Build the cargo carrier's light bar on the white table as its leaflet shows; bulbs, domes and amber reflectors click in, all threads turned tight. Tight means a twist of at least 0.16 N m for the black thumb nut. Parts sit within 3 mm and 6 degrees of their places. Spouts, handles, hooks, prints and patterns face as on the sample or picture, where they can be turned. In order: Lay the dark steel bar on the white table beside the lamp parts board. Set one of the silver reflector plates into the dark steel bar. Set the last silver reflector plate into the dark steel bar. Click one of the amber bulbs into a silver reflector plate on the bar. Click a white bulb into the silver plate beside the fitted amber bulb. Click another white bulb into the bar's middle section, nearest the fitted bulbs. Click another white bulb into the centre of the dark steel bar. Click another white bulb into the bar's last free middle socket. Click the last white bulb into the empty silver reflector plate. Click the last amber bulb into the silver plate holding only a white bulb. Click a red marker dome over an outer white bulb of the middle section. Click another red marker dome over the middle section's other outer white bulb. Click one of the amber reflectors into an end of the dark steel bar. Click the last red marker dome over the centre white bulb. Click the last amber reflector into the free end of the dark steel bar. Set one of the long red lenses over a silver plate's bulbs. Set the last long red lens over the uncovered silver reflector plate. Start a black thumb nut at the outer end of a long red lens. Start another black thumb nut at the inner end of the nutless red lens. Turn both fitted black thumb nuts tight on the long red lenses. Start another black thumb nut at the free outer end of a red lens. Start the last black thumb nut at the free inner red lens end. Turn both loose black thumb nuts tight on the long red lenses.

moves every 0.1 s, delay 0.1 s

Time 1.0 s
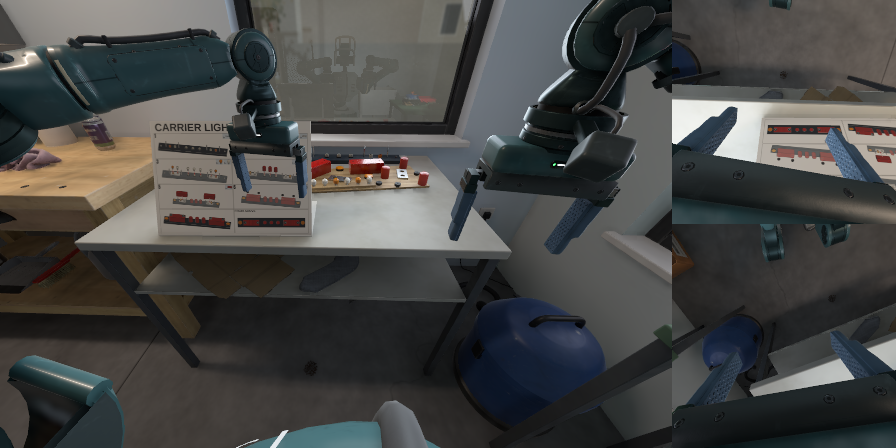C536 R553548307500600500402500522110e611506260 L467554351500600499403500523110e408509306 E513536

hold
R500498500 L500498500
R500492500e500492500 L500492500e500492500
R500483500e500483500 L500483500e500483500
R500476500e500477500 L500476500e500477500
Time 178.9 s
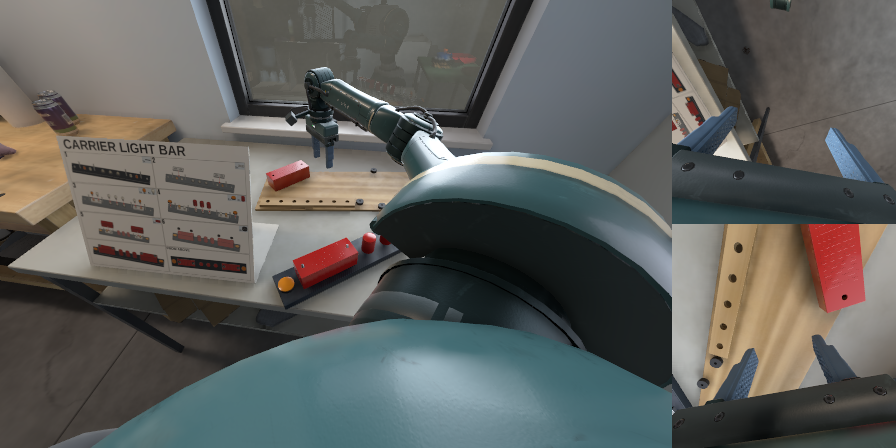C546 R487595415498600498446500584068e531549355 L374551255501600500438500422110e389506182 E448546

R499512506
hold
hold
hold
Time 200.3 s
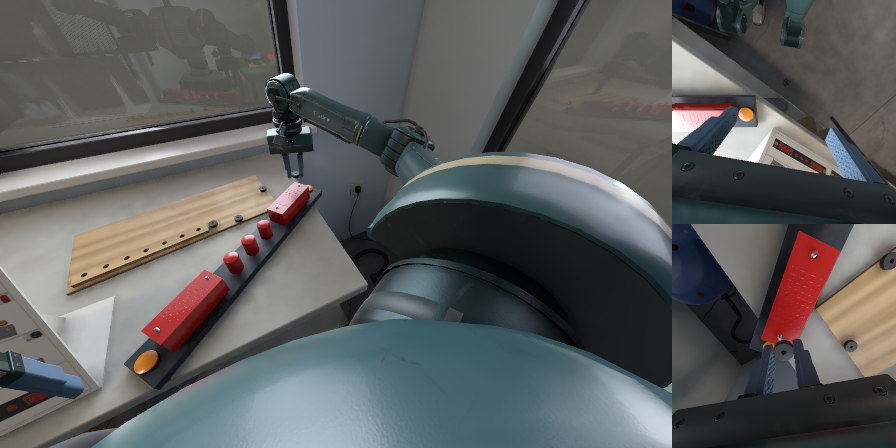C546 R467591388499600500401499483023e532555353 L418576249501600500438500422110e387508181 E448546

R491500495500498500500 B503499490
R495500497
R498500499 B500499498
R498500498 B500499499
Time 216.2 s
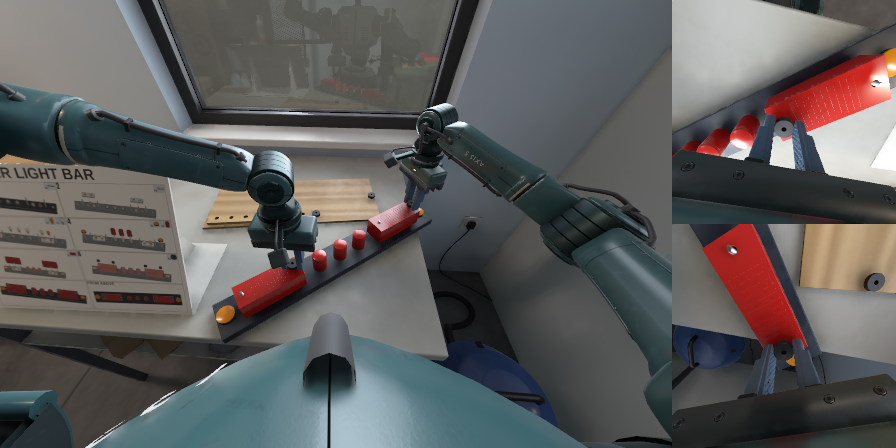C546 R549599365499600500495500600023e588560303 L476601317500600499408500540022e408517301 E499546

R499501500500558500500 L500501501500559500500e499505501
R499501500501558500500e500503499 L500501501500559500500
R499501501501558500500 L500501501500558500500
R499501501500558500500e500500500 L499501501500558500500
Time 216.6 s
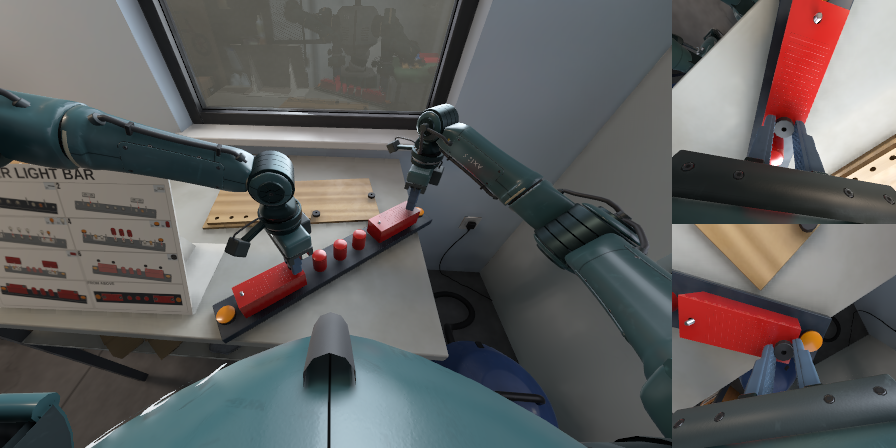C546 R549599365499600500571501571023e588562303 L476601317500600499469501595022e407520301 E499546

R499501501501558500500 L499501501500558500500e498504500
R499501501501559500500 L500501501500558500500
R500501501500558500500e500499500 L500501501500558500500
R500501501500558500500 L499501501500559500500
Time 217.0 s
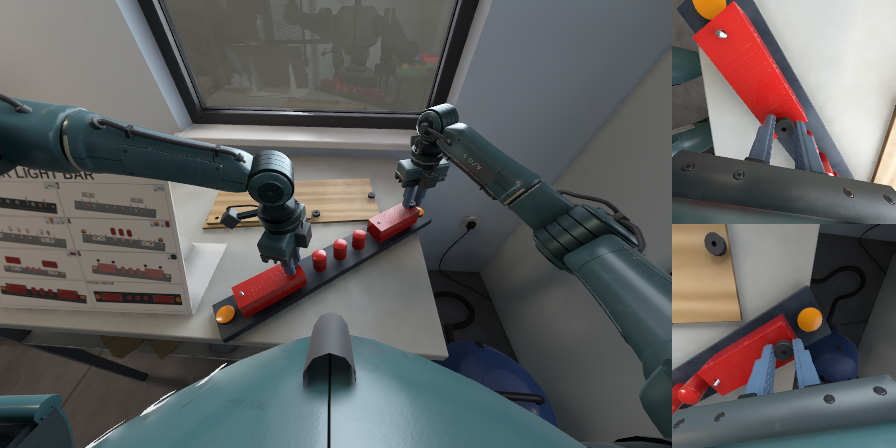C546 R549599365499600500600501505023e587562303 L476601317500600499540501592022e406522301 E499546

R500501501500558500500e500500500 L499501501500559500500e499503500
R500501501500559500500e501499500 L499501501500558500500
R500501501500559500500 L499501501500558500500
R500501501500559500500e499501500 L499501501500558500500
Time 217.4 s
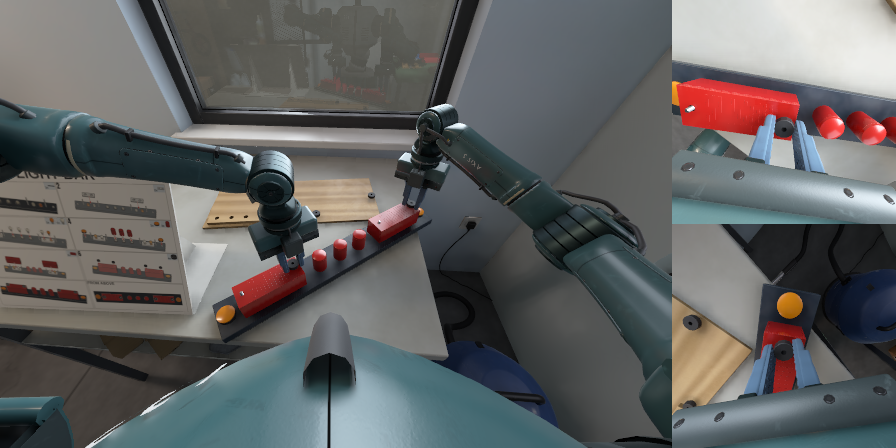C546 R549599365499600500571501429023e587562303 L476601317500600499595500531022e406523301 E499546

R500501501500558500500e501498500 L499501501500558500500
R500501500500558500500 L499501501500558500500
R500501500500558500500 L499501501500558500500e500501500
R500501500500558500500 L499501501501558500500
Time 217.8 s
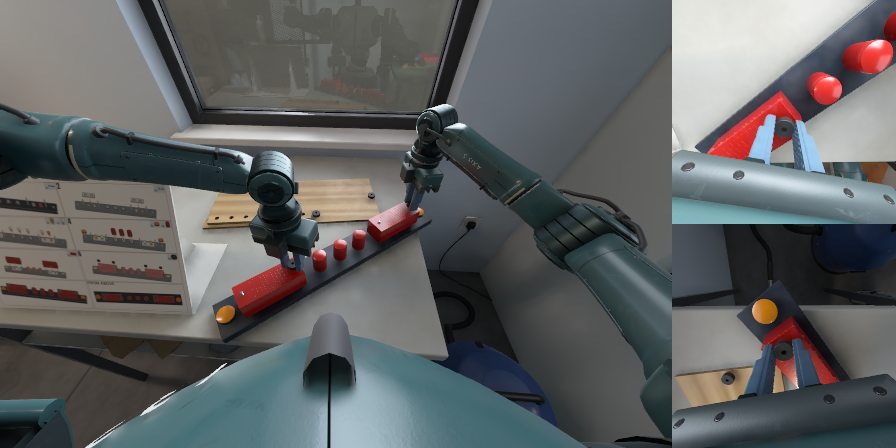C546 R549599365499600500495500400023e587563303 L476602316500600499587499450022e405525301 E499546

R500501500500555500500 L499501501501555500500
R500501500500538500500 L499501501500538500500
R500501500500520500510 L500501501500520501510
hold
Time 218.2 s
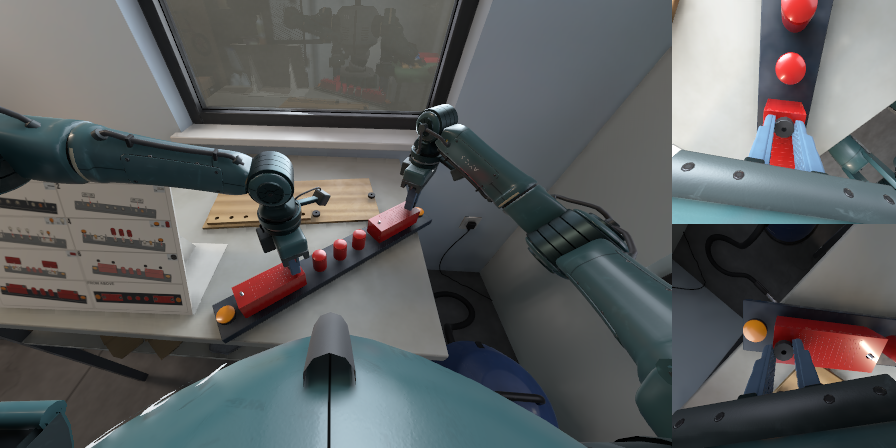C546 R549599365499600500434499425028e586565302 L476602316500600499537499407022e405526302 E499546

R500501500500502500500
R500500500
hold
hold
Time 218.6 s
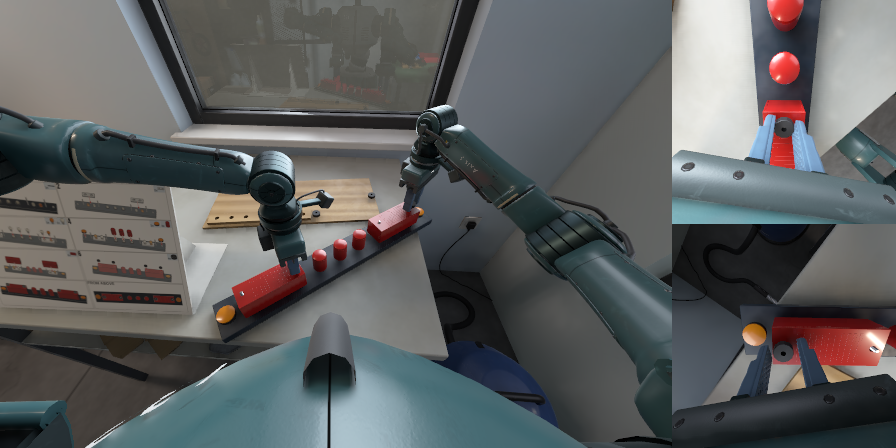C546 R549600365499600500432499426033e586565302 L476602317499600499535499406027e405526302 E499546

hold
hold
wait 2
R500500500500477500500 L500500500500477499500e500496499
R500500500500454500500 L500500500500454499500
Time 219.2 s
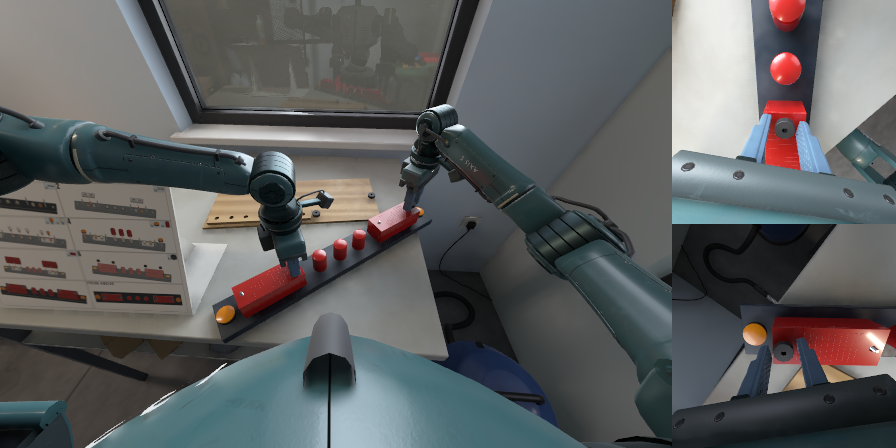C546 R549599365499600500434499424033e586565302 L476602317499600499538500408032e405525301 E499546

R500500500500443500500 L500500500500443500500
R500500500500442500500 L499500500500443500500e502496500
R501500500500443500500 L500500500500443500500
R500500500500442500500 L500500500500442500500
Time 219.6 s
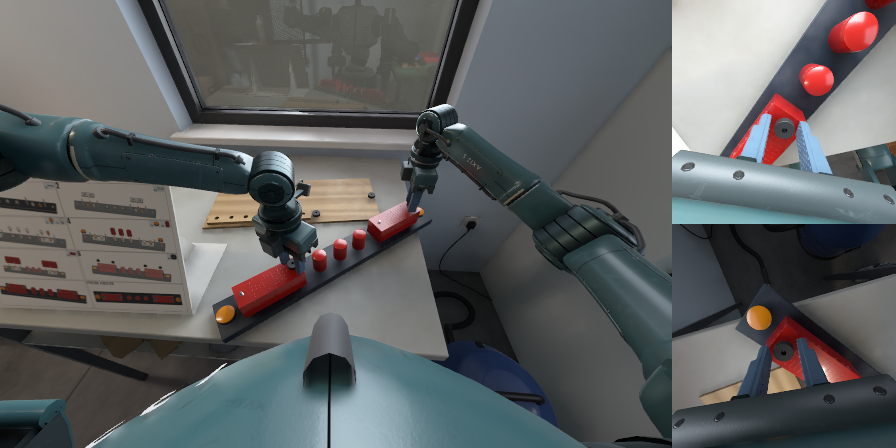C546 R549600365499600500509500400033e588561302 L476602317500600499593500463032e405524301 E499546

R500500500500442500500 L500500500500442500500e502497500
R500500501500442500500 L500500500500442500500
R501500500500442500500 L500500499500442500500
R500500500500443500500 L500500499500442500500e502496500
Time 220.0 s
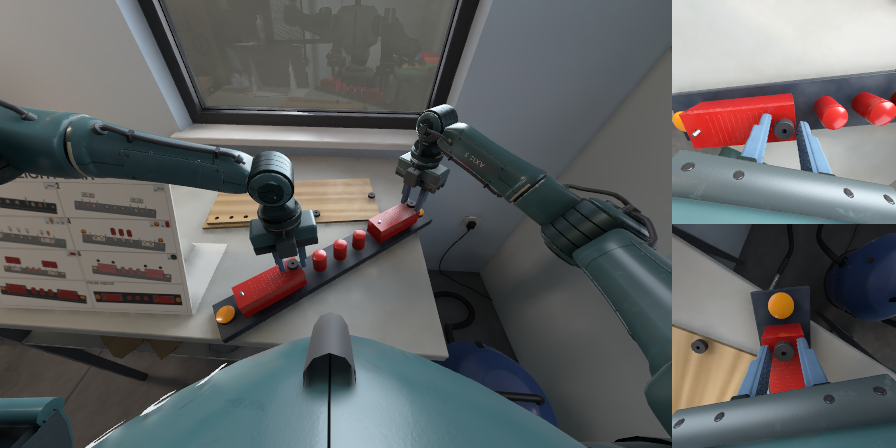C546 R549599365499600500580501440033e589558303 L476602317500600499590500544032e406523301 E499546

R500500500500443500500 L500500500500442500500
R500500500500443500500 L500500500500442500500e503494500
R500500500500442500500 L500500500500442500500
R500500500500442500500 L501500500500443500500
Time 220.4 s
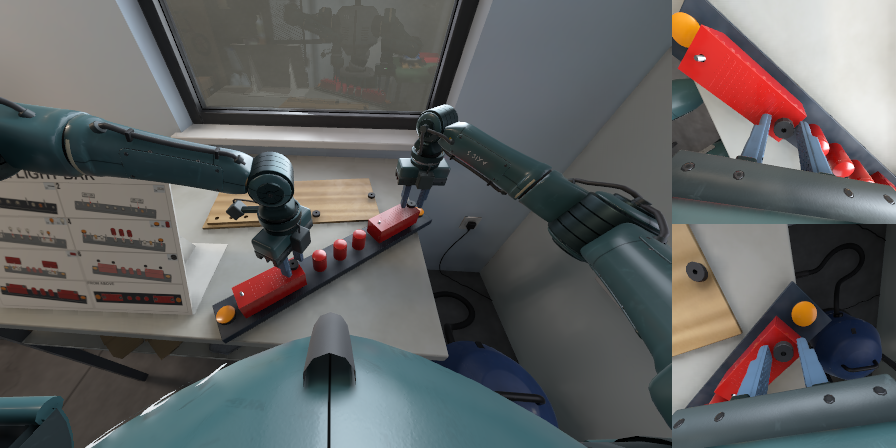C546 R549600365499600500596501528033e590556303 L476602317500600499518501598032e406521301 E499546

R500500500500442500500 L500500500500442500500e503496500
R500500500500443500500 L500500500500442500500
R500500500500443500500 L500500500500442500500e501493499
R500500500500442500500 L500500500500442499500
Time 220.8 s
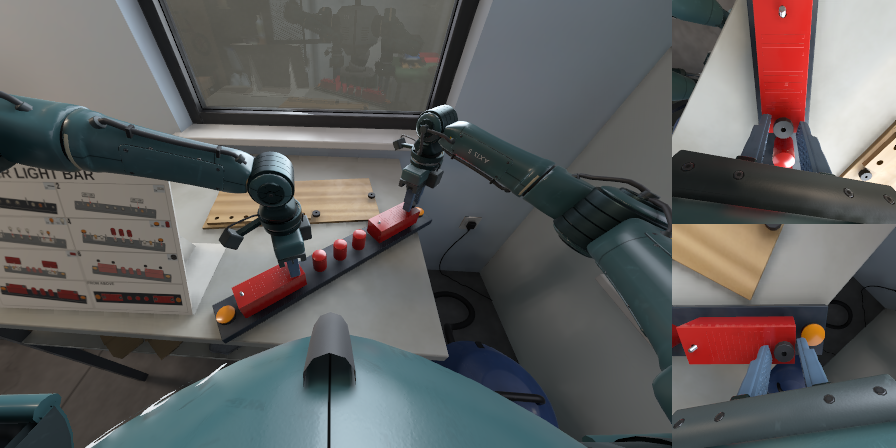C546 R549600365499600500554500584033e591554303 L476602317500600499448500585032e407519301 E499546

R500500500500442500500 L500500500500442500500
R500500500500442500500 L500500500500442500500e504494500
R500500500500443500500 L500500500500443500500
R500500500500442500500 L500500500500442500500e503493499
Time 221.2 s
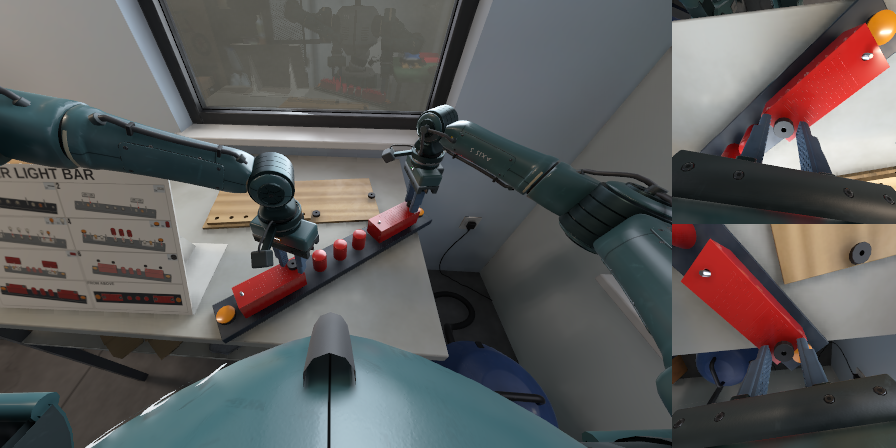C546 R549600365499600500474499596033e592552303 L476602317500600500402500519032e408517301 E499546

R500500500500442500500 L500500500500442499500
R500500500499443500500 L500500500500442500500e503493499
R500500500499443500500 L500500500500443500500
R500500500500442500500 L500500500500443500500
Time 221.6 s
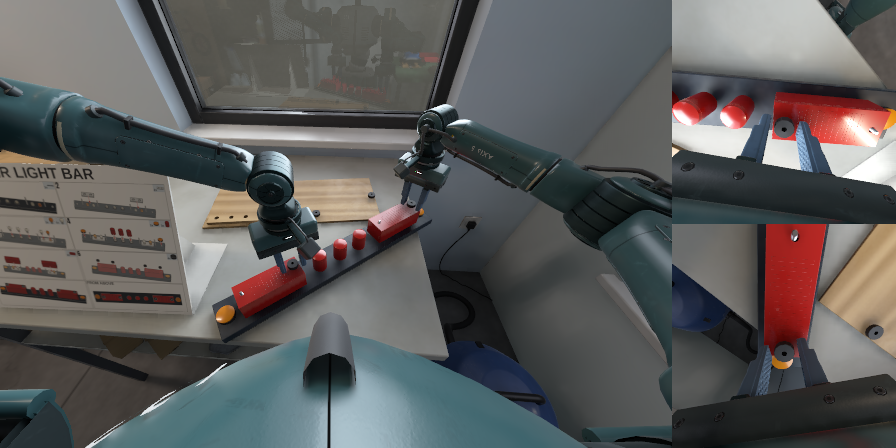C546 R549599365499600500411499546033e592550303 L476602316500600499420499440032e410514301 E499546

R500500500500442500500 L500500500500442500500e504492499
R500500500500446500485 L500500500500445500485
R500500500500462500500 L500500500500462500500
R501500500500481500500 L500500500500481500500
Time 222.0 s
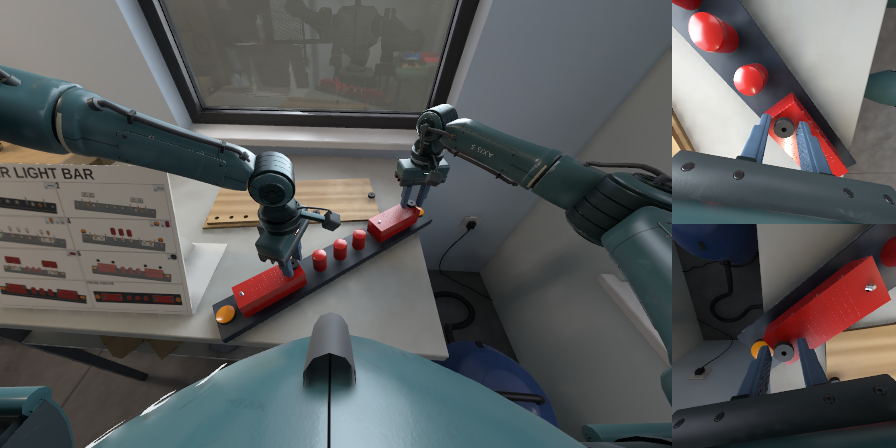C546 R548599365499600500405499470025e592549304 L476602317500600499486499401025e411512300 E499546

R500500500500493500500 L500500500500493500500
hold
R500500500500500500495 L500500500500500500496
hold
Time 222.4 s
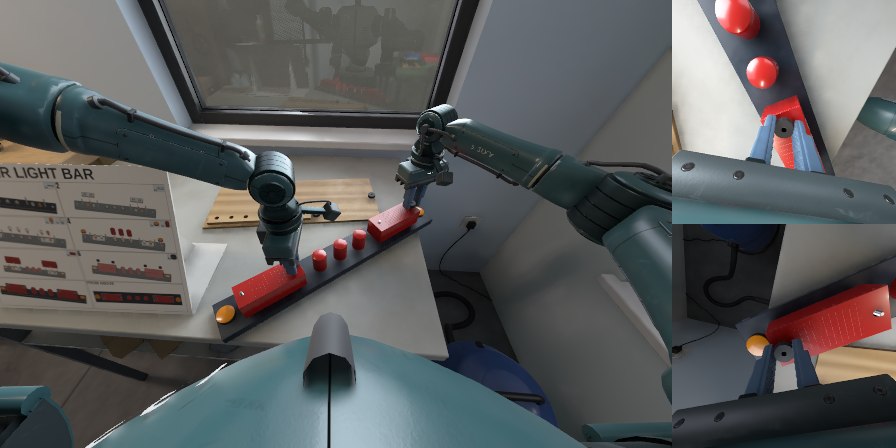C546 R548599365499600500408499460022e592549303 L476602317500600499496499400021e411512300 E499546

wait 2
R500500500500523500500 L500500500500523500500e499501500
R500500500500546500500 L500500500500546500500
R500500500500557500500 L500500500500557500500
R500500500500557500500 L500500500500558500500e496506501
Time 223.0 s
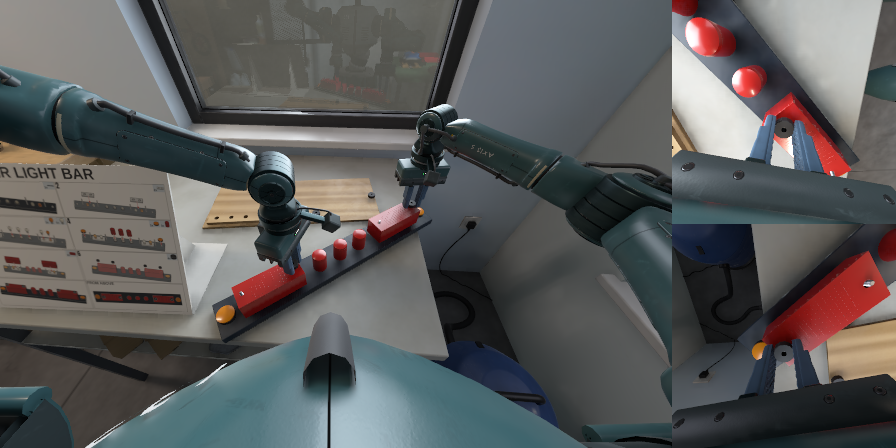C546 R549599365499600500401499511022e592550303 L476602316500600499447499415021e410514300 E499546

R500500500500557500500 L500500500500558500500
R500500500500557500500 L500500500500558500500
R500500500500557500500 L500500500500558500500e497506500
R500500500500558500500 L500500500500558500500
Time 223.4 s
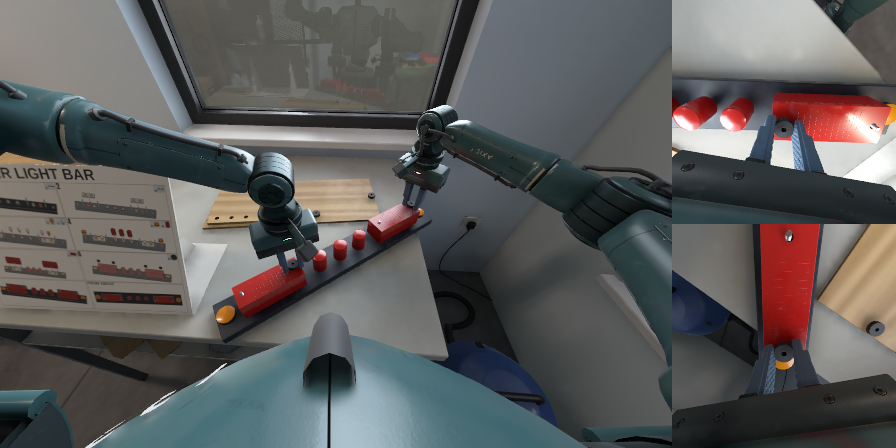C546 R549600365498600500440499580022e592551303 L476602316500600500402500482021e408516301 E499546

R500500500500558500500 L500500500500558500500e498504500
R500500500500557500500 L500500500500557500500
R500500500500557500500 L500500500500558500500
R500500500500558500500e497507500 L500500500500558500500e497505500
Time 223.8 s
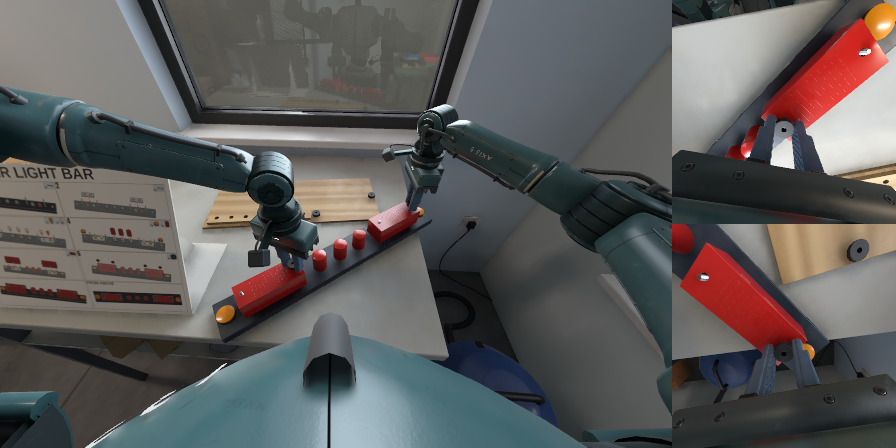C546 R549599365499600500518500598022e592553303 L476602316500600499421501561021e407519301 E499546

R500500500500558500500 L500500500500558500500
R500500500500557500500 L500500500500558500500e500504501
R500500500500557501500 L500500500500558500500
R500500500500557501500 L500500500500558500500e498503500
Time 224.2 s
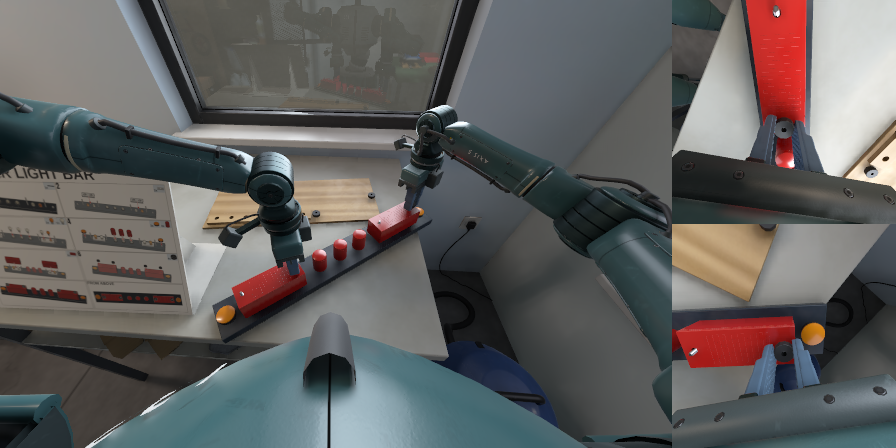C546 R549600365499600501585500553022e591555303 L476602316500600499492501600021e406521301 E499546

R500500500500558501500 L500500500500558500500
R500500500500557500500 L499500500500557501500
R500500500500558500500 L499500500500558500500e499502500
R500500500500557501500 L499500500500558500500
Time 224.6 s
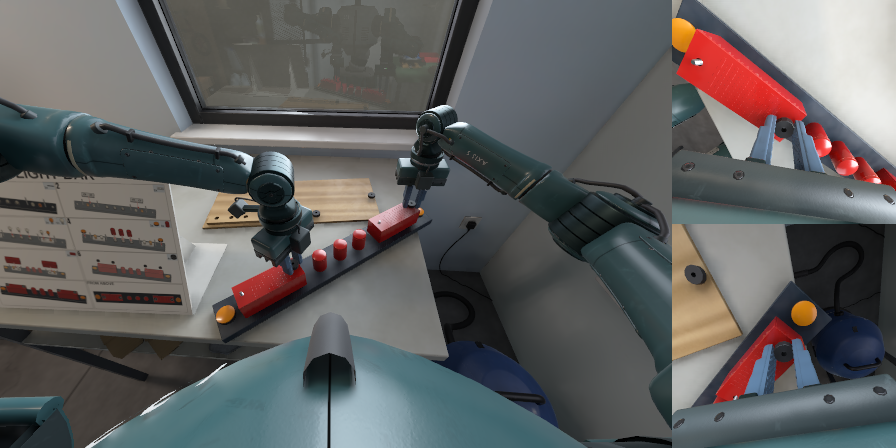C546 R549600365499600500593501464021e590557303 L476602316500600499575501566021e406523301 E499546

R500500500500558500500 L499500500500558501500
R500500500500557500500 L500500501500558500500e499502500
R500500500500557500500 L500500501500558500500
R500500500500557500500 L499500501501558500500
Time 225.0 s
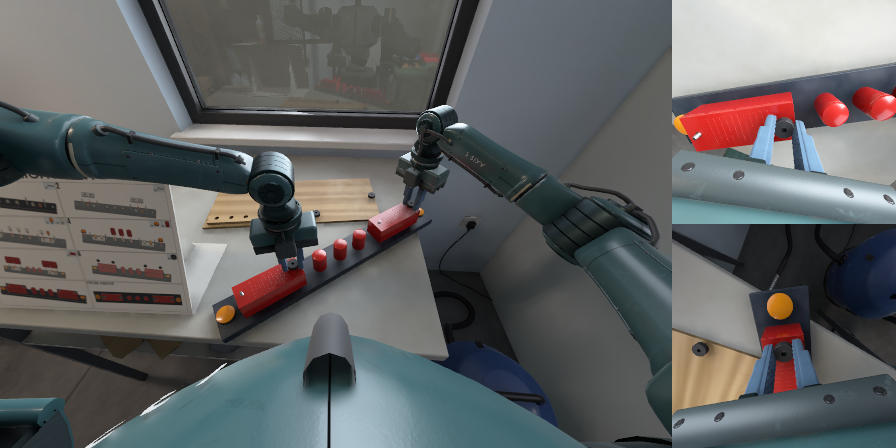C546 R549600365499600500546500411021e589559303 L476602316500600499600500499021e406523301 E499546

R500500500500558500500 L499500501501558500500e499502500
R500500500500558500500 L500500500501557500500
R500499500500558500500 L500500500500558500500
R499499500500554500500 L500500500500555500500e500501500
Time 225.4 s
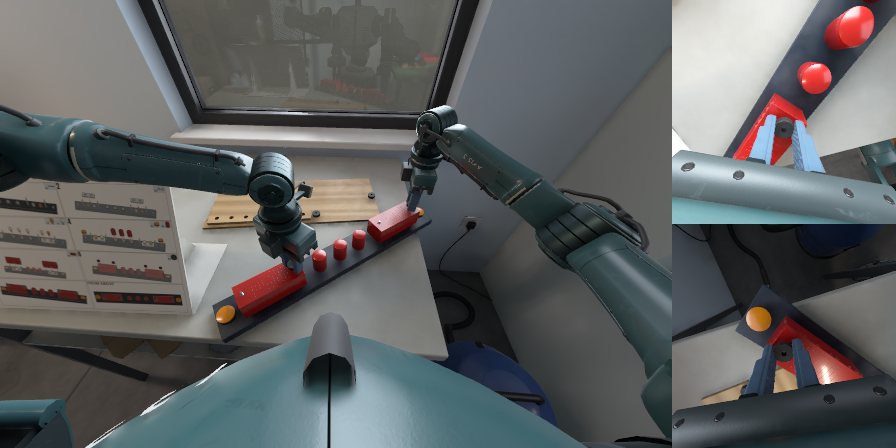C546 R549600365499600500466499406021e588562302 L476602316500600499567499426021e405525301 E499546

R499499500500538500500 L500500500501538500500
R500499500500519500511 L500500500500519500511
R500499500500507500500 L500500500500507500500
R500500500
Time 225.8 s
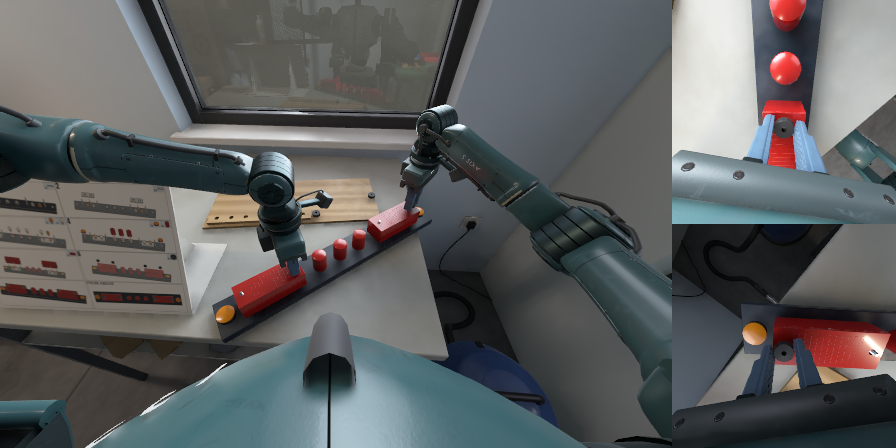C546 R549600365499600500434499425032e587563302 L476602316500600499535499406032e405525301 E499546

hold
hold
hold
R500500500500477500500 L500500500500477500500
R500500500500454500500 L500500500500454500500
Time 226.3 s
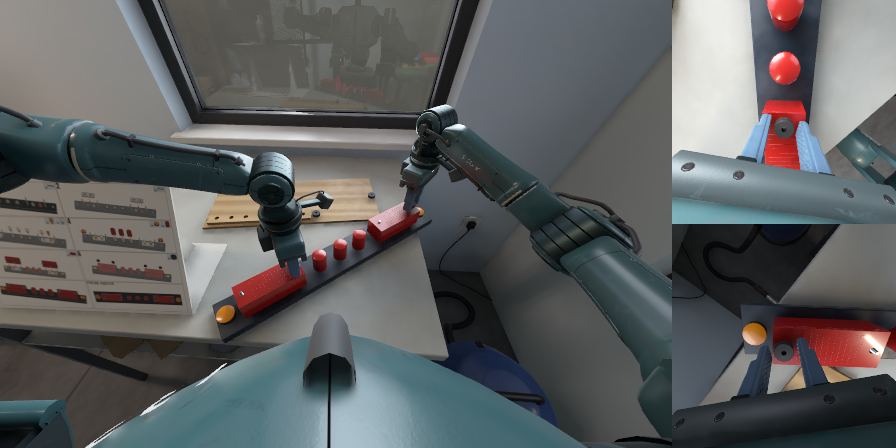C546 R549600365499600500443499418032e587563303 L476602316500600499545499411032e405525301 E499546

R500500500500443500500 L500500500500443500500e501496500
R500500500500443500500e503496500 L500500500500442500500
R500500500500443500500 L500500500500442500500
R500500500500442500500 L500500500500442500500
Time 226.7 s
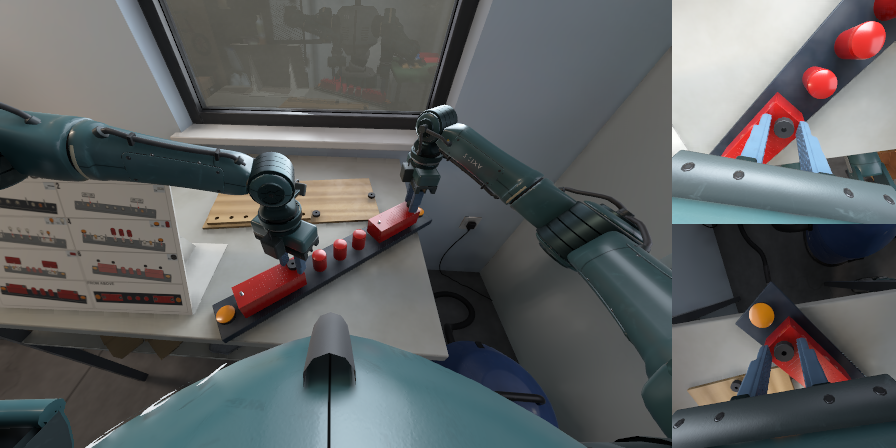C546 R549600365499600500531500405032e588560303 L476602316500600499599500483032e405524301 E499546

R500499500500442500500 L500500500500442500500e501495500
R500500500500442500500 L500500500500442500500
R500500500500443500500 L500500500500442500500
R500500500500443500500 L500500500500442500500e503496500
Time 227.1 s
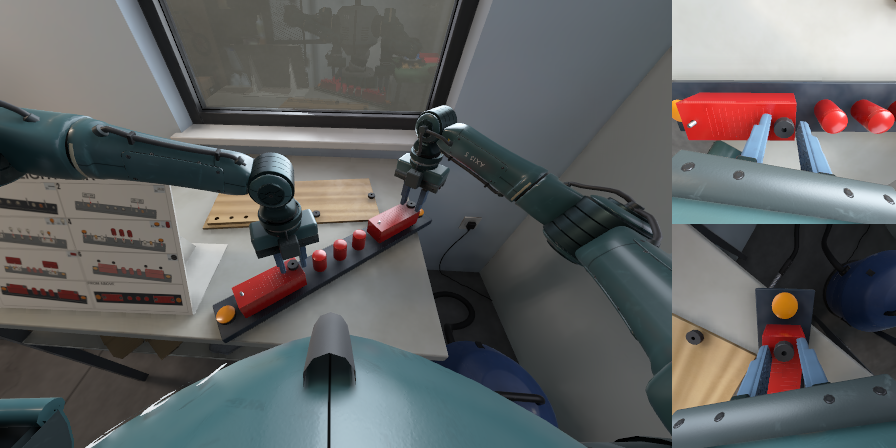C546 R549600365499600500586501450032e590558303 L476602316500600499585500553032e406523301 E499546

R500500500500442500500 L500500500500442500500
R500500500500442501500 L500500500500442500500
R500500500500443500500 L500500500500442500500e502497500
R501500500500443500500 L500500500500443500500
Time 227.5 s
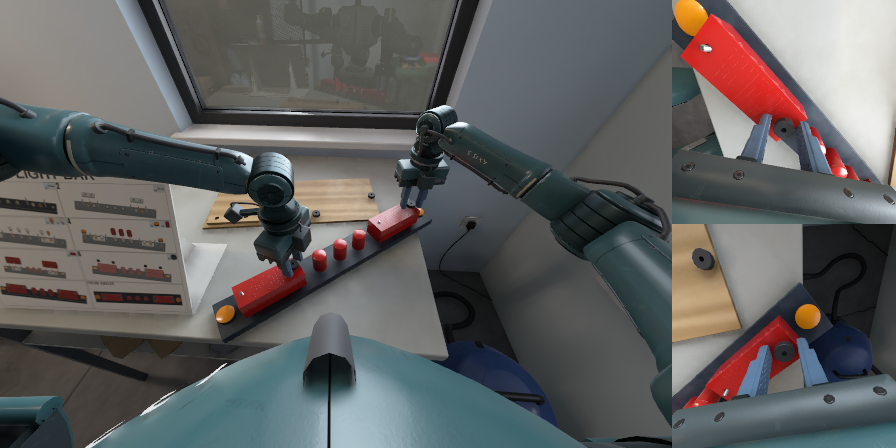C546 R548600365499600500592501539032e591555303 L476602317500600499507501600032e406522301 E499546

R500500500500442500500 L500500500500443500500e503495500
R500500500500442500500 L500500500500442500500
R500500500500443500500 L500500500500442500500e501492499
R500500500500443500500 L500500500500442500500
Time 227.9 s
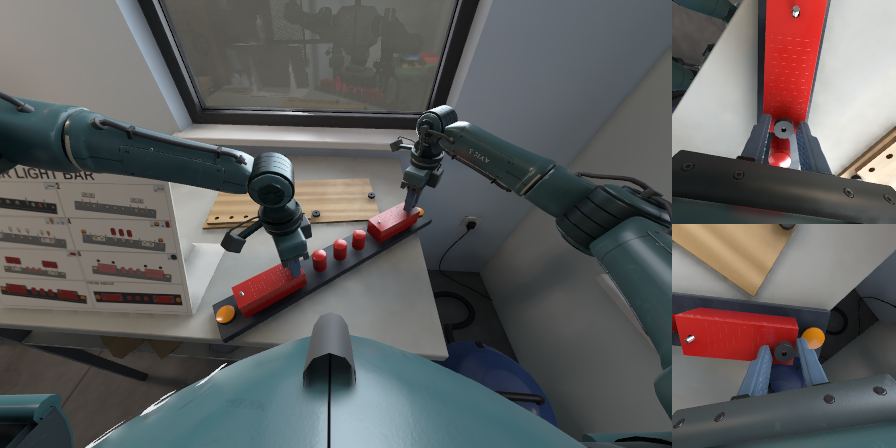C546 R549600365499600500543500590032e592553303 L476602317500600499439501579032e407519301 E499546

R500500500500443500500 L500500500500442500500
R500500500500442500500 L500500500500442500500e501494499
R500500500500442500500 L500500500500442499500
R500499500500443500500 L500499500500442500500
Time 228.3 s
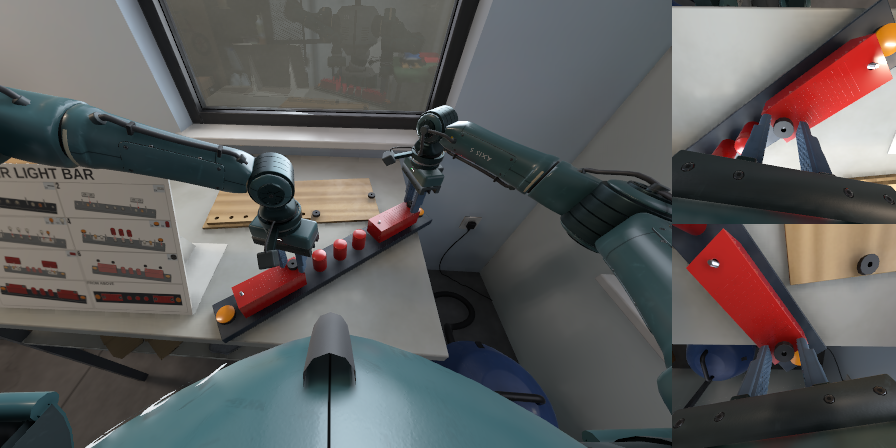C546 R549600365499600500453499588032e592552303 L476602317500600499400500498032e408517301 E499546

R500500500500443500500 L500500500500442500500e502492499
R500500500500442500500 L500500500500442500500
R501500500500442500500 L500500500500442500500
R500500500500443500500 L500500500500442500500e502493499
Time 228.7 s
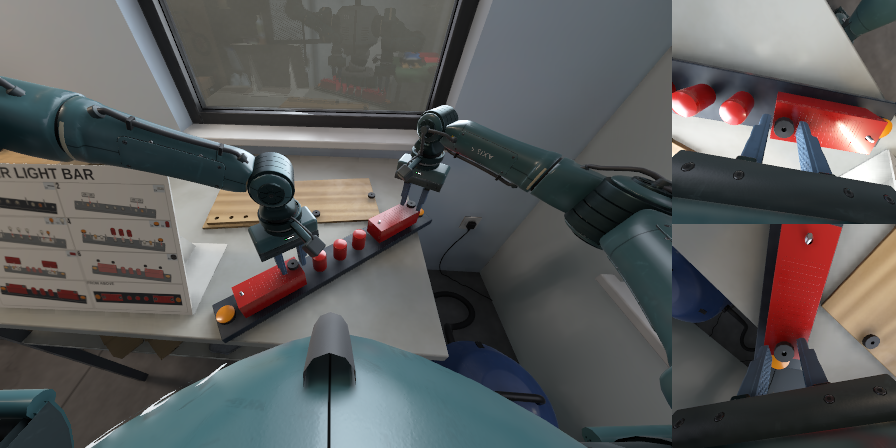C546 R549600365498600500406498535032e592550303 L476602317500600499427499432032e409515301 E499546

R500500500500443500500 L500500500500442500500
R500500500500446499485 L500500500500445500485
R501500500500462499500 L500500500500462500500e503494499
R500500500500480500500 L500500500500481500500
